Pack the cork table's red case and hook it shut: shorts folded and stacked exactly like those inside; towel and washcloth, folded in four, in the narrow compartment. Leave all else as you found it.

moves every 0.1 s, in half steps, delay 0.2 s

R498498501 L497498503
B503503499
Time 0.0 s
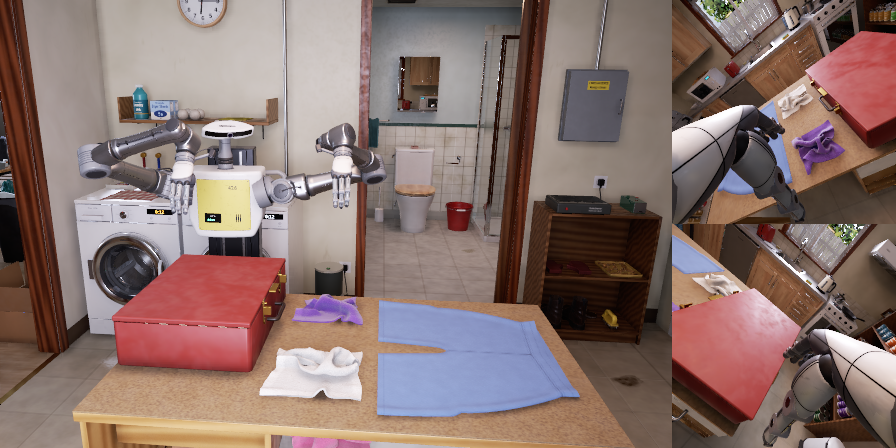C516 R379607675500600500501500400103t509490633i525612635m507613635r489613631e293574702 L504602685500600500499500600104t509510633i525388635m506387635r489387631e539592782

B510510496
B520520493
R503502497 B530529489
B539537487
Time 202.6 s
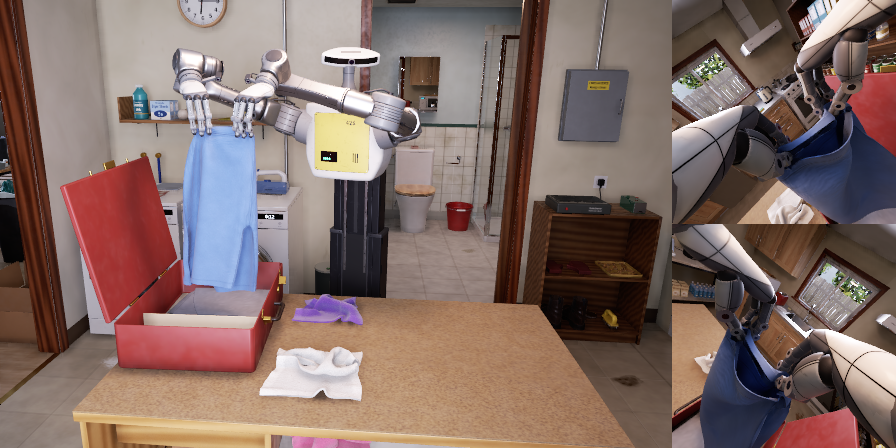C516 R410536620512598483530480407000t519552632i527565637m507564638r488553631e373505737 L438537616487598484538520590000t519447630i527435636m507437636r489443632e538524636

R519444499487500496500t504533479 L521444498486500505500t503472483e514474502
R516452500488500497500t504533479 L519452499488500505500t503472483e514476502
R512470501t504533479 L512472501t503472483
R506488502t504533479 Lt503472483
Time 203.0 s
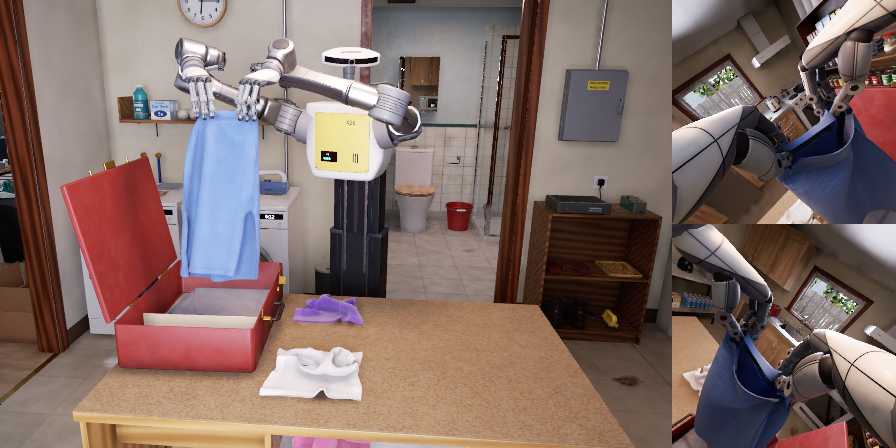C516 R413525618514595474529471409000t519552632i527565637m507564638r488553631e374503738 L441526615484596475537529588000t519447630i527435636m507437636r489443632e542519636

Rt504533479 Lt503472483
Rt504533479 Lt503472483
Rt504533479 Lt503472483
Rt504533479 Lt503472483
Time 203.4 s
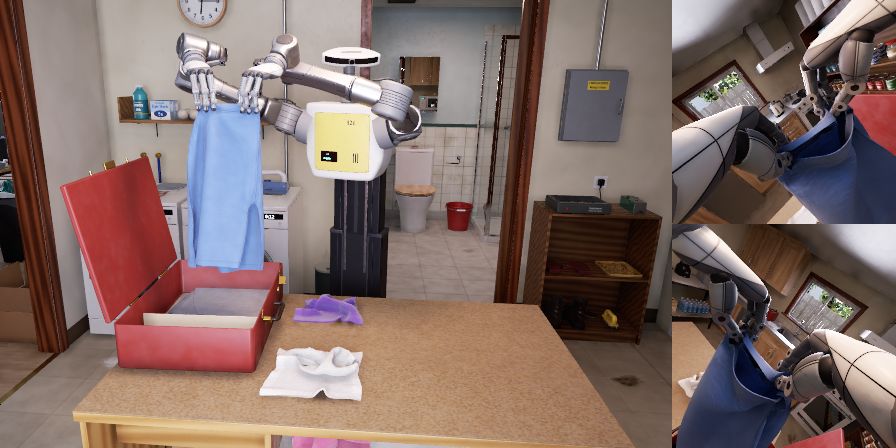C516 R414523618515595473529469409000t519552632i527565637m507564638r488553631e374503738 L442524615483595474537531588000t519447630i527435636m507437636r489443632e542518636

Rt504533479 L507496504t503472483
Rt504533479 L507496504t503472483
Rt504533479 Lt503472483
Rt504533479 Lt503472483
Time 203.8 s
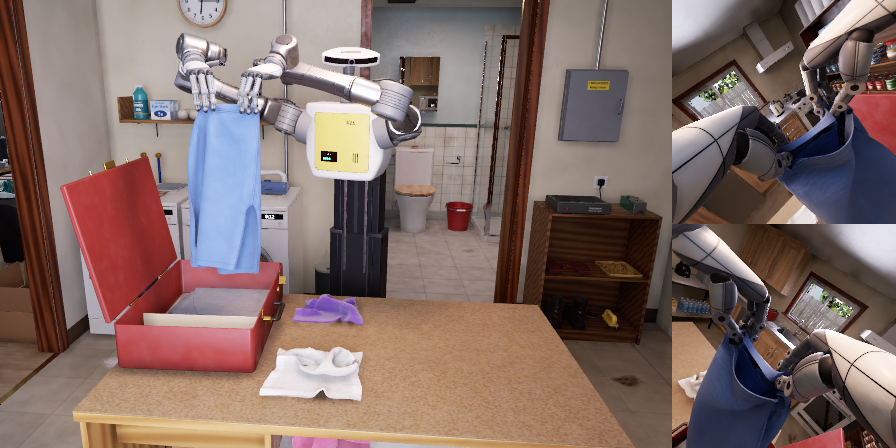C516 R414523618515595472529469409000t519552632i527565637m507564638r488553631e374503738 L442524615483595474537531588000t519447630i527435636m507437636r489443632e542518636

Rt504533479 Lt503472483
Rt504533479 Lt503472483
Rt504533479 Lt503472483
Rt504533479 Lt503472483 B500503501
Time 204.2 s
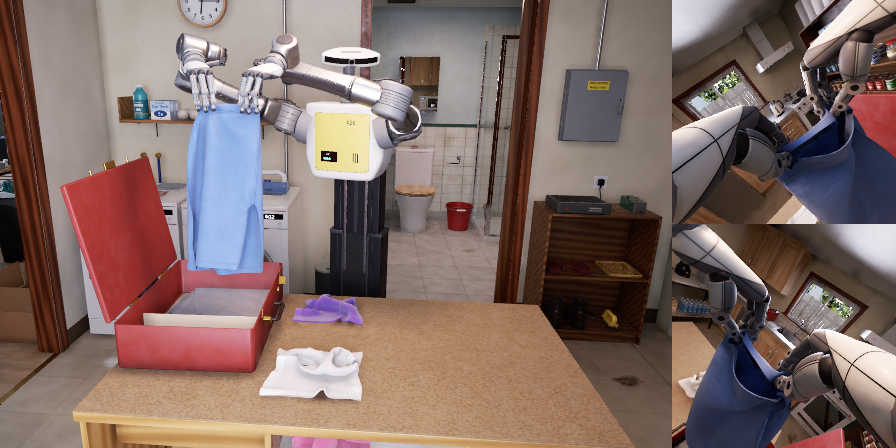C516 R414523618515595473529469409000t519552632i527565637m507564638r488553631e374503738 L442524615483595474537531588000t519447630i527435636m507437636r489443632e542518636

Rt504533479 Lt503472483 B501510504
Rt504533479 Lt503472483 B501521509
Rt504533479 Lt503472483 B501533513
Rt504533479 Lt503472483 B502543518
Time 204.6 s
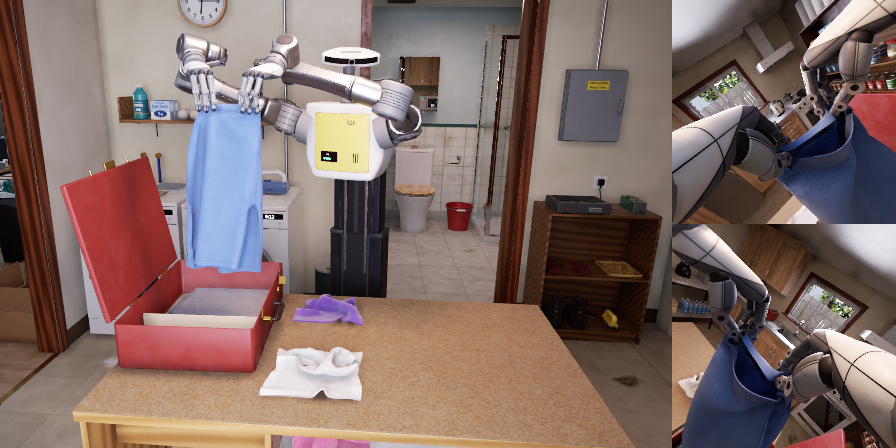C516 R416523617515595472529469410000t519552632i527566637m507564638r488553631e378503734 L444524614484595474536531588000t519447630i527435636m507437636r489443632e548518635

Rt504533479 L517496498499500502500t503472483 B502552521
Rt504533479 L510496501t503472483 B502559525
Rt504533479 Lt503472483 B502565526
Rt504533479 Lt503472483 B502568528
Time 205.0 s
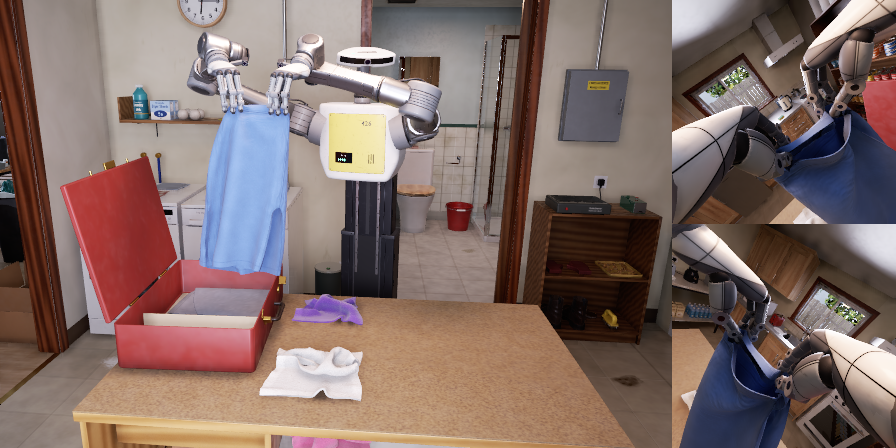C516 R443523604516595474534469411000t519552632i527566637m507564638r488553631e399503718 L471524602484595473531531590000t519447630i527435636m507437636r489443632e575518629

Rt504533479 Lt503472483 B502571529
Rt504533479 Lt503472483 B502572531
Rt504533479 Lt503472483 B502571530
Rt504533479 Lt503472483 B502567528
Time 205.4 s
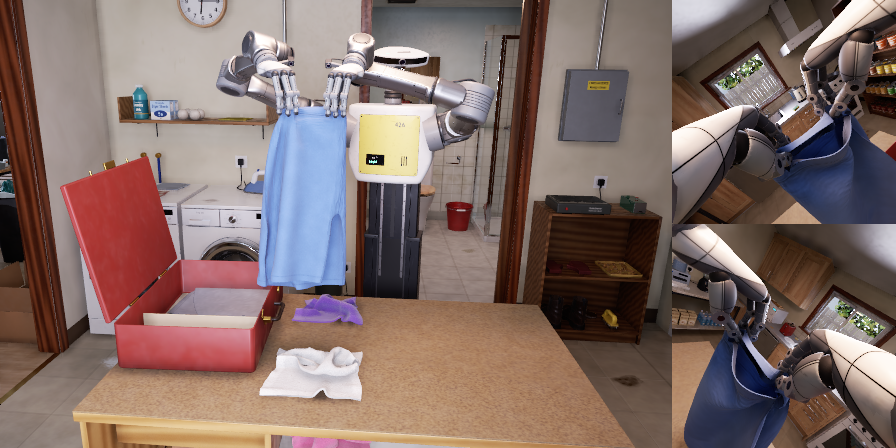C516 R482523588519595475541469414000t519552632i527566637m507563638r488553631e430503698 L510524589487595471524531592000t519447630i527435636m507437636r489443632e612518624

Rt504533479 Lt503472483 B502562526
Rt504533479 Lt503472483 B502556523
Rt504533479 Lt503472483 B502549520
Rt504533479 Lt503472483 B502539516
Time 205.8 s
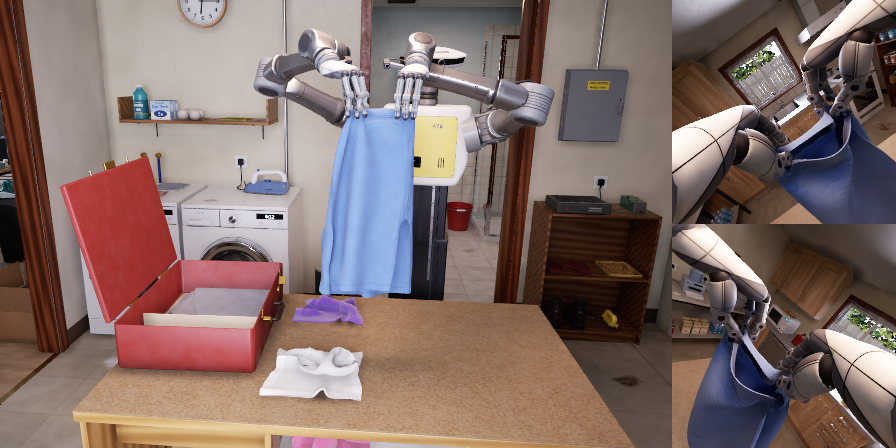C516 R523523575520595477548470418000t519552632i527566637m507563638r488553631e459503682 L551524578489595471517531594000t519447630i527435636m507437636r489443632e647518621

Rt504533479 Lt503472483 B502529513
Rt504533479 Lt503472483 B501518508
Rt504533479 Lt503472483
Rt504533479 Lt503472483
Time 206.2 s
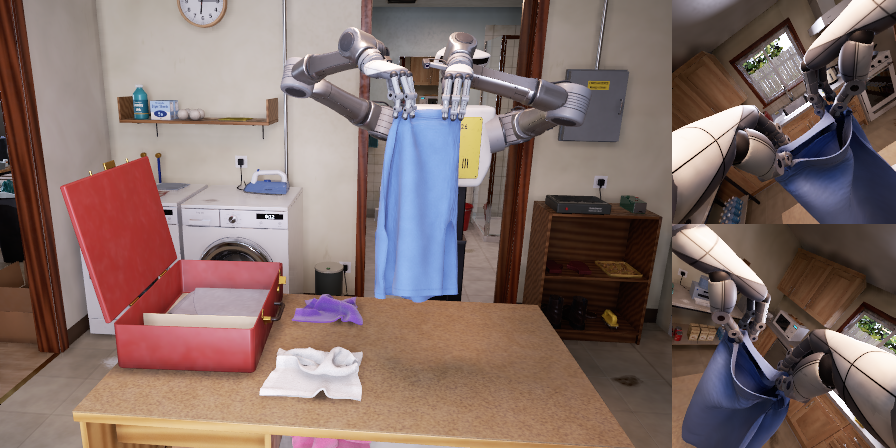C516 R545523570521595477552470420000t519552632i527566637m507563638r488553631e475503674 L573524574490595470513531594000t519447630i527435636m507437636r489443632e664518621

Rt504533479 Lt503472483
Rt504533479 Lt503472483
Rt504533479 Lt503472483
Rt504533479 Lt503472483
